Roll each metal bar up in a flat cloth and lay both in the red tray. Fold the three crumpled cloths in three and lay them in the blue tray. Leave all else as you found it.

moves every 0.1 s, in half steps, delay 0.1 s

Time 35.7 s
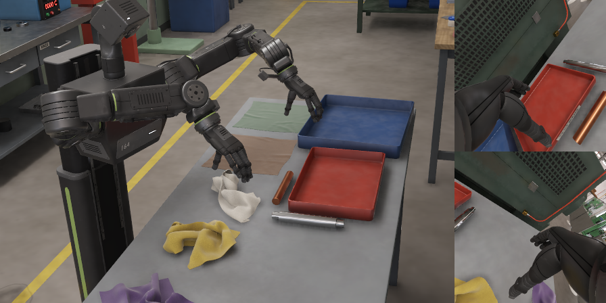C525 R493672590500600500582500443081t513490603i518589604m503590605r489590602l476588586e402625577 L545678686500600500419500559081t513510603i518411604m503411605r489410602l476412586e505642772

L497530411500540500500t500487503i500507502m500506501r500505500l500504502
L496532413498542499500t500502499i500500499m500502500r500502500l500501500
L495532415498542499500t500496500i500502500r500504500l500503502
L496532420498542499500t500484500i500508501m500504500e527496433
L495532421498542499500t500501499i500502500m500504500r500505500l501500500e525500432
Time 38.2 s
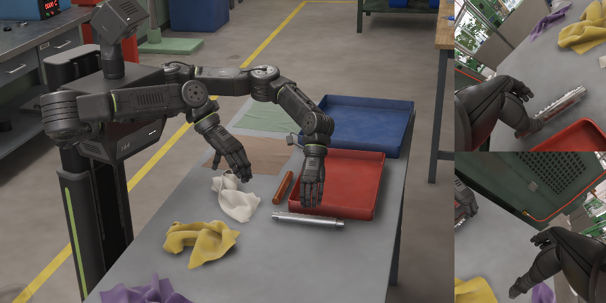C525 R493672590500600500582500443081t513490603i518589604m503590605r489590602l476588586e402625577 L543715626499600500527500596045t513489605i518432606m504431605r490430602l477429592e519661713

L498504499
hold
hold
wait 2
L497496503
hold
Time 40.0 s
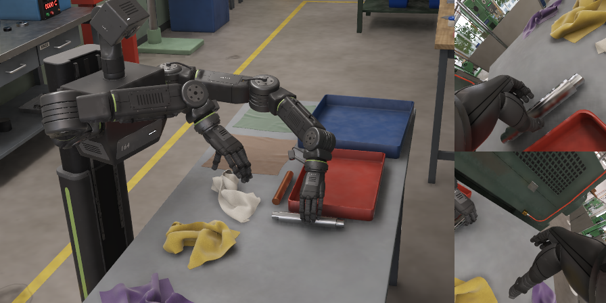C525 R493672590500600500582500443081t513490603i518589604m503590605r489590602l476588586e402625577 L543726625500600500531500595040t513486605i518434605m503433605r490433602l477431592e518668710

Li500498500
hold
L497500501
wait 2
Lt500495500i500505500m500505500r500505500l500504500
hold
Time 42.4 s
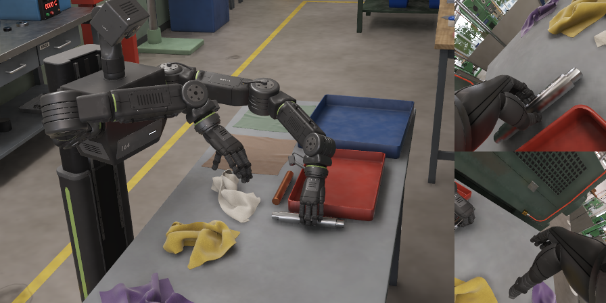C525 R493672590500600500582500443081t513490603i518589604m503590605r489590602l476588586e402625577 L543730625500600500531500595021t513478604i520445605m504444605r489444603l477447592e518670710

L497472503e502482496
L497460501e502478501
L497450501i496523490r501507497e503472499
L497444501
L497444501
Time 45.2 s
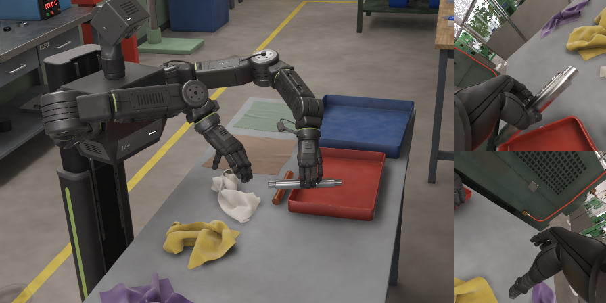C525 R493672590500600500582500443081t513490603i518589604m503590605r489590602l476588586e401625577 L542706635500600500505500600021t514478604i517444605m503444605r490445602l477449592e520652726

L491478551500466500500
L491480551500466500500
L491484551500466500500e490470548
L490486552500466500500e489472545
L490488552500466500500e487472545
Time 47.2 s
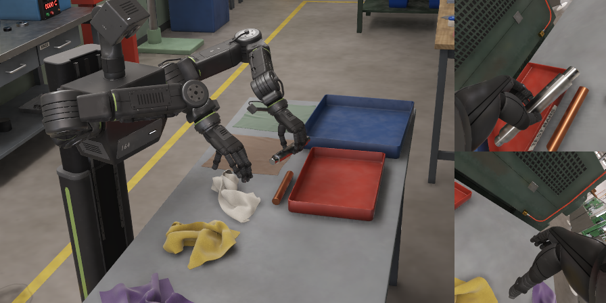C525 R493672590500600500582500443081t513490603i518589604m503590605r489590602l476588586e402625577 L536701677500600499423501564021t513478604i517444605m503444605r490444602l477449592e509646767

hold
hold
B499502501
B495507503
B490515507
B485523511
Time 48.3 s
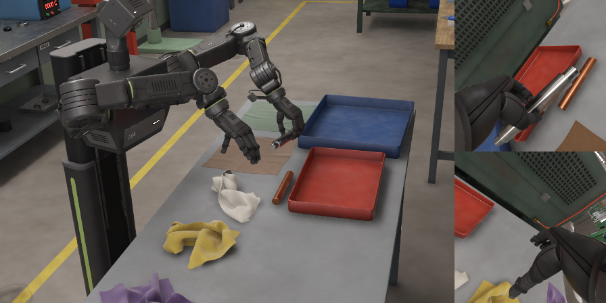C525 R499672617500600500585500448081t513490603i518589604m503590605r489590602l476588586e409625599 L537701706500600500420500559021t513478604i517444605m503444605r490444602l477449592e505646795

B462555527
B461557528
B460558528
B460558528
B461558527
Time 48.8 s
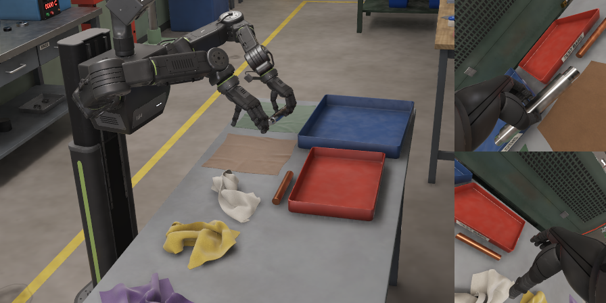C525 R506672663500600500590500456081t513490603i518589604m503590605r489590602l476588586e418625636 L535701756500600499414500551021t513478604i517444605m503444605r490444602l477449592e494646841

B462556527
B464552525
B467548523
B471543521
B475538518
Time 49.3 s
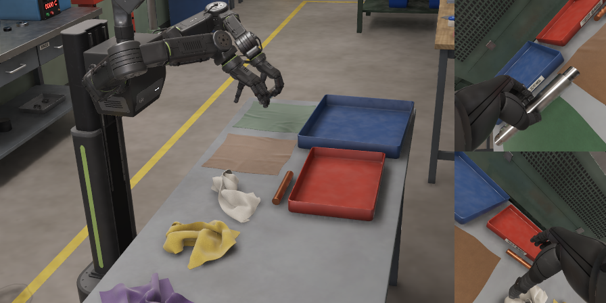C525 R509672709500600500594500465081t513490603i518589604m503590605r489590602l476588586e423625673 L528701804500600499410500543021t513478604i517444605m503444605r490444602l477449592e479646884

B480531515
B484524511
B489516508
B494508504
hold
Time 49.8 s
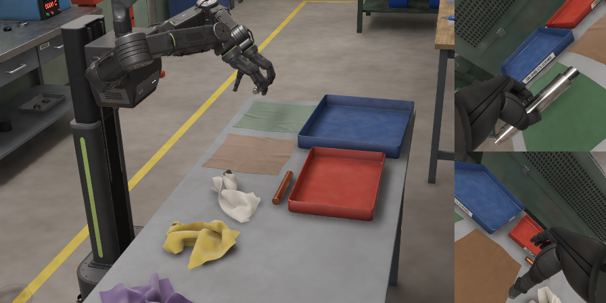C525 R508672733500600500595500470081t513490603i518589604m503590605r489590602l476588586e424625693 L522701829500600499408500538021t512478604i517444605m503444605r490444602l477449592e470646906

hold
hold
Li499523491m501513494r500506498l499501500
hold
hold
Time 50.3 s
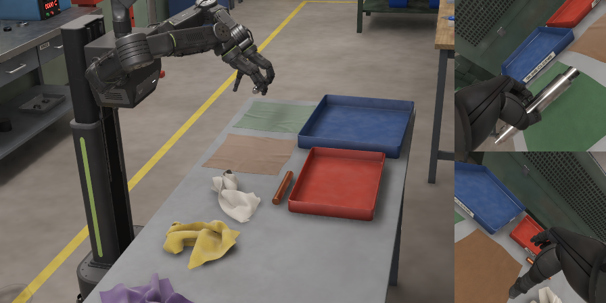C525 R508672733500600500595500470081t513490603i518589604m503590605r489590602l476588586e425625693 L522701829500600500407500538021t512478604i516444605m503444605r490444602l477449592e469646907

Lt503461480i504525490l500499500
hold
hold
Lt504460479i495520492r500506498l501501500
Lt507459479i492516494m499512495
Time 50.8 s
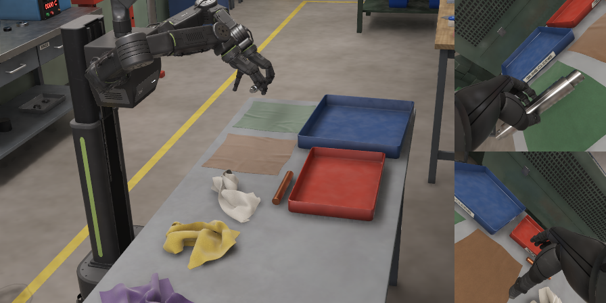C525 R508672733500600500595500470081t513490603i518589604m503590605r489590602l476588586e425625693 L522701829500600500407500538021t509479604i525447605m505444605r490443602l476447592e469646907

hold
Lt509459479i496519492l501502499
L497504497500498500500i498521491l500501499
L499522493500496500500t508460479i498523490m501513494
L500540491501494498500
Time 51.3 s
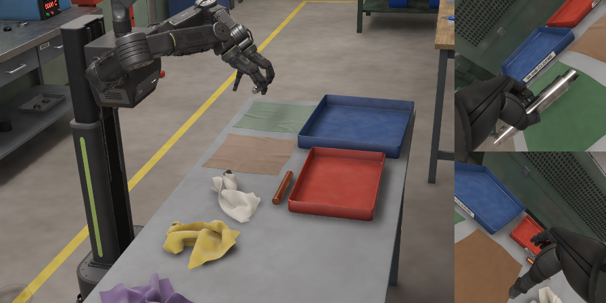C525 R508672733500600500595500470081t513490603i518589604m503590605r489590602l476588586e425625693 L522701829500600499407500538022t510478604i519444606m503444605r489444602l477449591e469646907

L500548489501492498500
L500548489501490498500i505524490r500503500
L500544491503490499500
L500542491503490499500e523526482
L499540493501492498500e519522482
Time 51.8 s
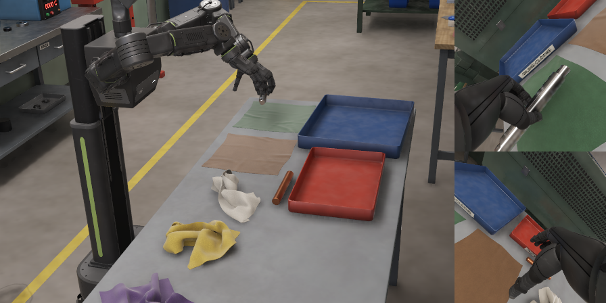C525 R508672733500600500595500470081t513490603i518589604m503590605r489590602l476588586e425625693 L523711828500600500405500532021t514478604i512443605m502445605r489447602l477449591e473648904

L499536493500492500500t502461479i504525489r500503499e518520484
L498532495500490500500e516512483
L498528495500490500500
L497526497501490498500t501460479i496521491m501512495
L499522497i494518492
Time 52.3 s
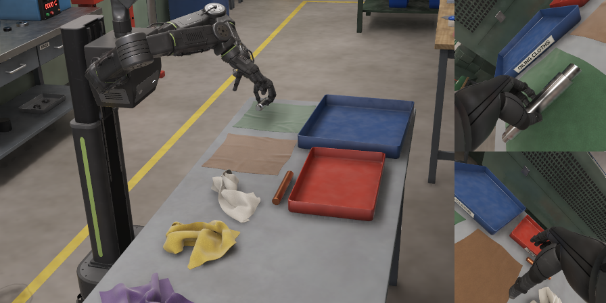C525 R508672733500600500595500470081t513490603i518589604m503590605r489590602l476588586e425625694 L523720826500600501403500526021t513479604i523446605m503444605r489445602l477449591e477652901

L496520498
L496518498t504460479i495520492m500514494r501506498
L496516498
L498514499t505460479i497521491
L498512499i499523490r501505499
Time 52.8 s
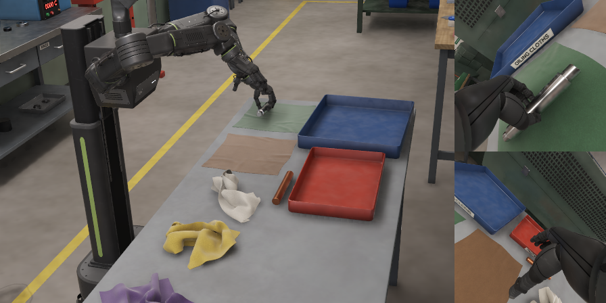C525 R508672733500600500595500470081t513490603i518589604m503590605r489590602l476588586e424625694 L523726826501600501403501523022t512478604i518444605m503444605r489446602l477449591e478655899

L497510501
L496508500
L497504501i491521491r500504499
hold
hold
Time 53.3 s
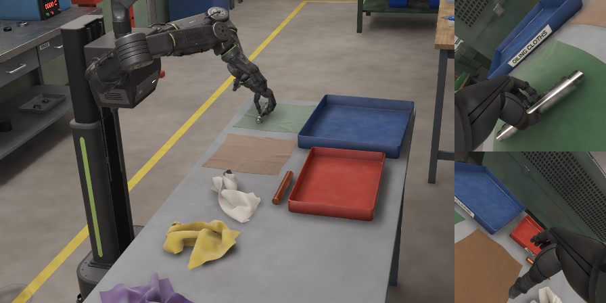C525 R508672733500600500595500470081t513490603i518589604m503590605r489590602l476588586e425625694 L523729826501600501403501523022t512479605i525445605m503444605r490445602l477449591e479656898

hold
hold
hold
L498504499t502477493i502512497m501506498r501502500
Lt500501500i501500500m500501500r500500501
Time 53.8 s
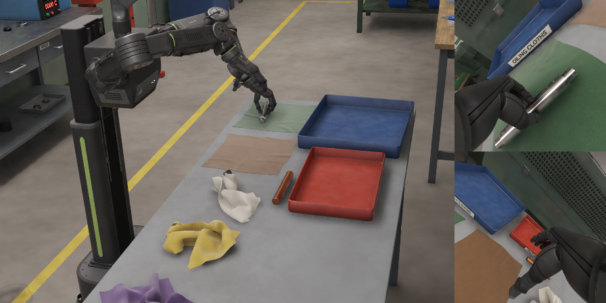C525 R508672733500600500595500470081t513490603i518589604m503590605r489590602l476588586e425625694 L523729826501600501403501523022t512478604i514444605m502445605r489446602l477449591e479656899

Li500499500m500499500r500499500l500499500
Lt500501500i499498500m500498500r500499499l500498500
L496500500t500501500i499498500m500497500r500498499l500497500
Lt500502500i499497500m500497500r500497500l500496500
Lt500508499i500492500m500492500r500491500l500489501
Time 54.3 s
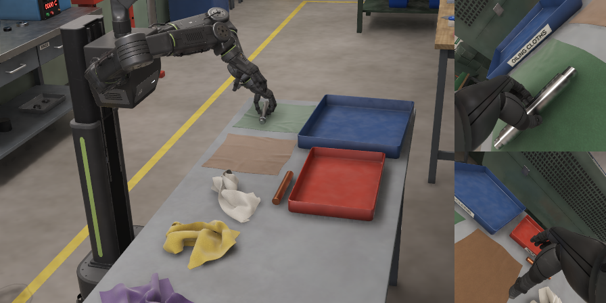C525 R508672733500600500595500470081t513490603i518589604m503590605r489590602l476588586e425625694 L523729826501600501403501523027t512481605i514441605m502442605r489443602l477447591e479656898

Lt500510500i502489500m500490500r500489500l501488501
Lt500507500i503492500m501493500r500491500l500487500
Lt500502500i503497500l500492500
hold
Li501501500l500498500
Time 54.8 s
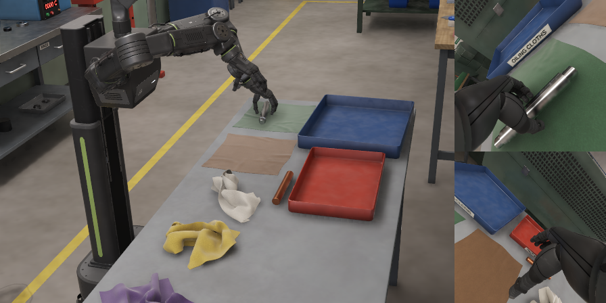C525 R508672733500600500595500470081t513490603i518589604m503590605r489590602l476588586e425625694 L523729826501600501403501523045t512489604i517432605m503433605r489432602l476431592e479656899

hold
hold
hold
hold
L501498498
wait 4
L497486501m500499500
L497472501r500499500l500499500
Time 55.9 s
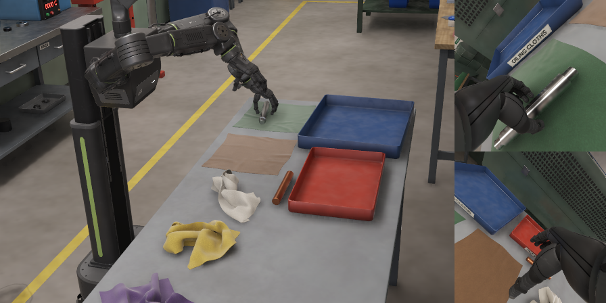C525 R508672733500600500595500470081t513490603i518589604m503590605r489590602l476588586e425625694 L524729826501600501403501523044t512489604i518432605m503433605r489432602l477430592e479656898

L497460501
L498454499t501501500i500499500e495474502
L498452499e495474502
L498452499
L496450500500502500500
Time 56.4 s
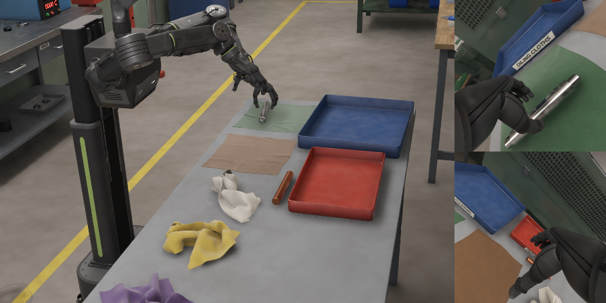C525 R508672733500600500595500470081t513490603i518589604m503590605r489590602l476588586e425625694 L524722826501600501403501523045t513490604i518432605m503432605r489431602l476429592e478653899

L491450500500504500500
L487448501499506502500
L480448500499506502500
L474446500499506502500
L470446500498506499500
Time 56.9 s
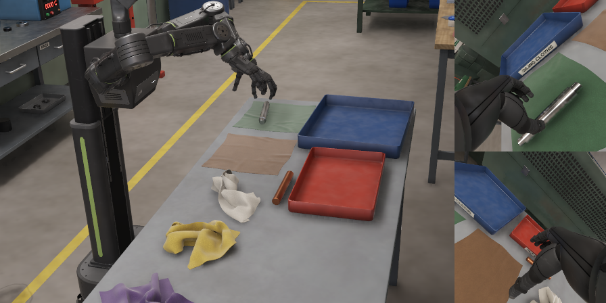C525 R508672733500600500595500470081t513490603i518589604m503590605r489590602l476588586e425625694 L522712826501600500403500526046t513490604i518431605m503432605r489431602l476429592e475650902

L466444503498508499500
L464446502
L473460501
hold
hold
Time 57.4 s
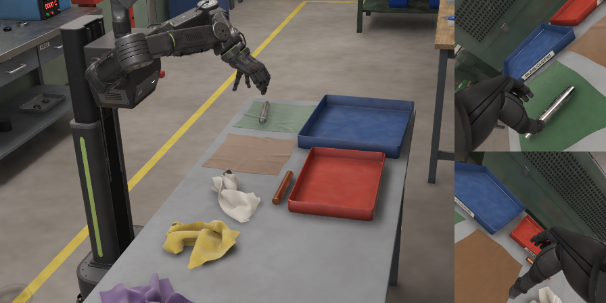C525 R508672733500600500595500470081t513490603i518589604m503590605r489590602l476588586e425625694 L516702826501600499405501530046t513490604i518431605m503432605r489431602l476429592e471648906

hold
L497498501500502500500
hold
hold
hold
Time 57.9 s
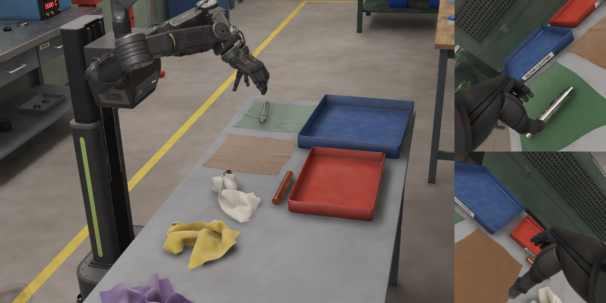C525 R508672733500600500595500470081t513490603i518589604m503590605r489590602l476588586e425625694 L515701826501600499405501531046t513490604i518431605m503432605r489431602l476429592e470648906

L510518498500496500500
L520536498500492500500i500501500e519500482
L528550497500488500500
L528552497500488500500t500499500l500501500
L525552498500488500500
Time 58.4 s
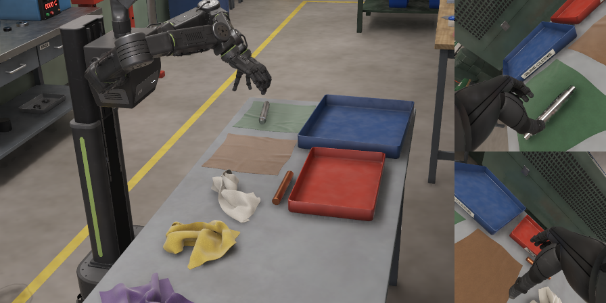C525 R508672733500600500595500470081t513490603i518589604m503590605r489590602l476588586e425625694 L518705826500600499404501528046t513490604i518432605m503432605r489431602l476429592e472648904

L520550498500488500500t500498500m500501500r500501500
L516548498500488500500t500499500
L510548498501488498500
L504548500i500501500
L500546500t500499500
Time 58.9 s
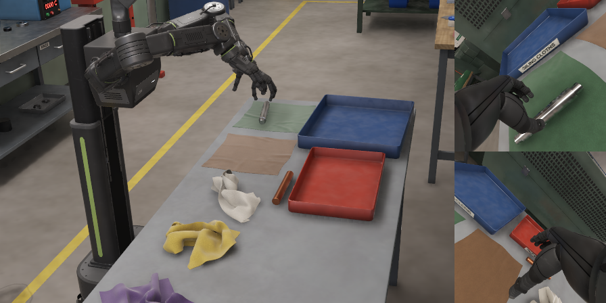C525 R508672733500600500595500470081t513490603i518589604m503590605r489590602l476588586e425625693 L523716826500600500402500519044t513489604i518432605m503433605r489432602l476430592e477651900

L498544499e511512490
L498542499r500501500l500501500
L497540501m500501500
L497538501
L497526501
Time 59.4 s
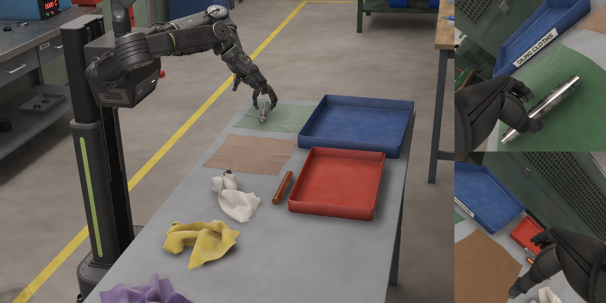C525 R508672733500600500595500470081t513490603i518589604m503590605r489590602l476588586e425625693 L523725826501600500402501517043t513488604i518433605m503433605r489433602l476431592e479654898

L498514499
hold
hold
hold
Lt499498500i500503500m500503500r500503500l500502500
Lt499495500i500505500m500505500r500505500l500505500
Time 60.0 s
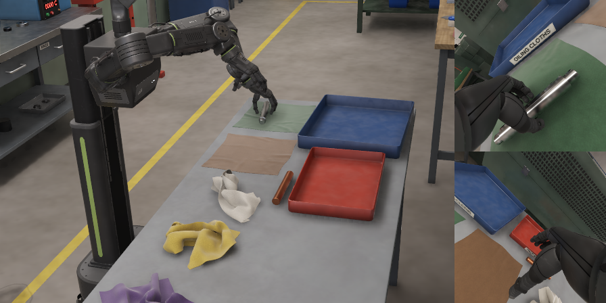C525 R508672733500600500595500470081t513490603i518589604m503590605r489590602l476588586e425625693 L523729826501600500402501517042t513488604i518433605m503434605r489433602l476431592e480656897

Li500505500m500505500
Lt500496500i500505500m500505500r500505500l501505500
Lt500496500i500505500m500505500r500505500l501505500
Lt500496500i500506500m500505500r500505500l500505500
Lt500496500i500506500m500505500r500505500l500505500
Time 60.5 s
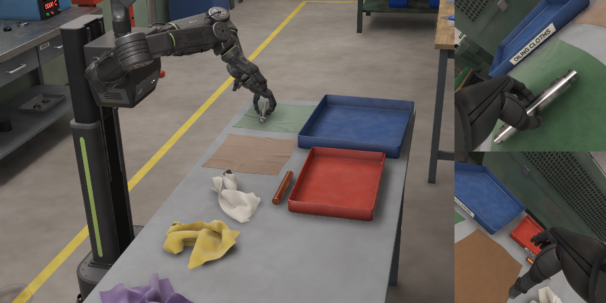C525 R508672733500600500595500470081t513490603i518589604m503590605r489590602l476588586e425625693 L523729826501600500402501517029t512482604i518441606m503441605r489441602l477439592e480656897

Lt500496500i500501500m500501500r500505500l500505500
Lt501500500i500502500m500501500r500505500l500506500
Lt501491498i500506498m500503499r500501500
Lt502483495i499511497m500506498r501503499
Lt502476492i499514496m500507497r501504499
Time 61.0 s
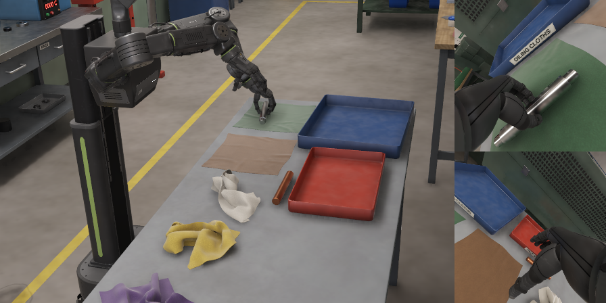C525 R508672733500600500595500470081t513490603i518589604m503590605r489590602l476588586e425625693 L523729826501600500402501517024t513480604i518443606m503443606r489444602l477447592e480656897

hold
Li500514496m500507498l500501500
hold
hold
Lt501477492
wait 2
L497494501
L497490501
L497486501
L498486499
L498486499498504499500
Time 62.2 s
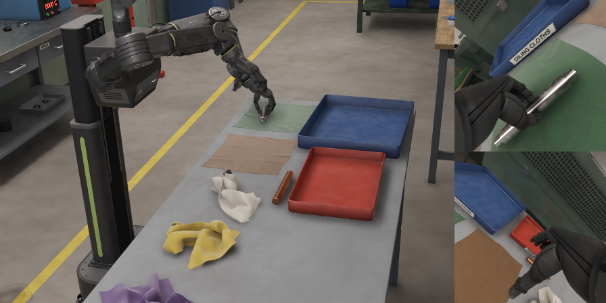C525 R508672733500600500595500470081t513490603i518589604m503590605r489590602l476588586e425625693 L523729826500600500402500517023t513479604i518443606m503444606r490444603l477448592e480656898

L496488498500506500500
L496490498500510500500
L498492499500512500500
L498492499500512500500
L498492499500512500500
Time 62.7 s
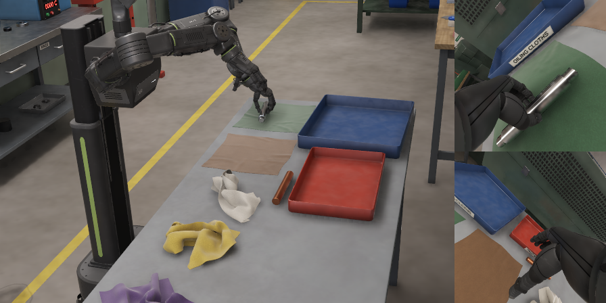C525 R508672733500600500595500470081t513490603i518589604m503590605r489590602l476588586e425625693 L523728826500600500402500522023t513479604i518443606m503444606r490445602l477448592e479655899

L498492499500512500500
L498494499500512500500
hold
hold
hold
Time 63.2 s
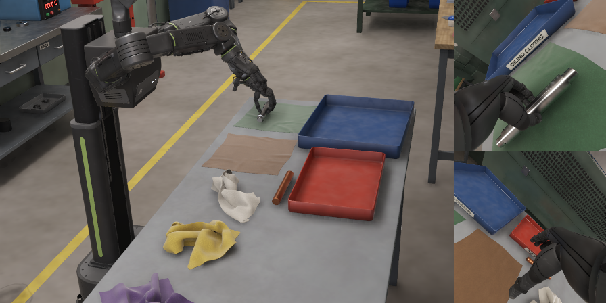C525 R508672733500600500595500470081t513490603i518589604m503590605r489590602l476588586e425625693 L523728826500600500405500530023t513479604i518443606m503444606r490445602l477448592e478655900

hold
L496486500
L496482500
L497478501
L497474501
L497476501
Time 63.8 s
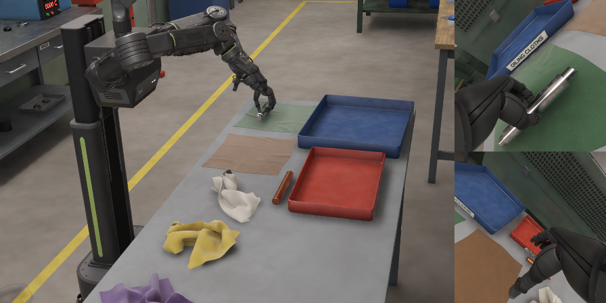C525 R508672733500600500595500470081t513490603i518589604m503590605r489590602l476588586e425625693 L523726826500600500405500530023t513479604i518443606m503444606r490445602l477448592e477655900

L498480499t500477492m501508497r500503499
L498486499501504498500e501490498
L497494501500506500500t502484494i499511497m501506498l500503500e499494497
L499504502500508500500i499506498m500504499r500501500l500504500e500496500
L499504502500508500500t500513506i500495502m500498502r500500501l500502500
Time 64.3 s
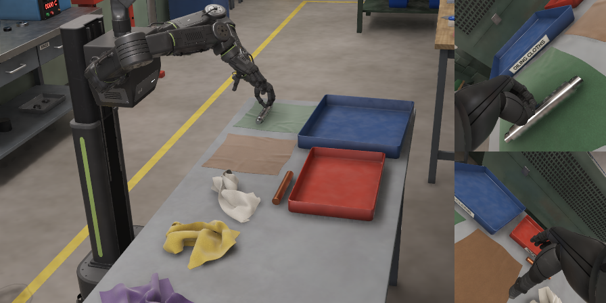C525 R508672733500600500595500470081t513490603i518589604m503590605r489590602l476588586e425625693 L523723826500600500405501532000t512460598i518454603m504451603r490448601l476448592e477653901

L499502502500508500500t500509506i500499502m499500503r500503501l501506500
L497502501500506500500t500507505m500501502r500504501
Lt500499502i500502501m500504501r500505500
Lt500495500i500505500m500505500r500505500
L498498499t500495500i500505500m500505500r500506500l500501500
